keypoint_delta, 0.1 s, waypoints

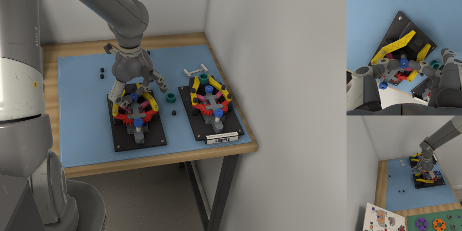R -76 796 855, 4 100 4, 69 -5 72, 20, tips 0 -23 157, 30 100 174, 0 20 160, -30 95 176. Base. Camera 1658, 4 71 70, 100 -5 0

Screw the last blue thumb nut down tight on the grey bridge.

R501500500499500494500499509t500496500i500503499m500504500r500501500 B499500500
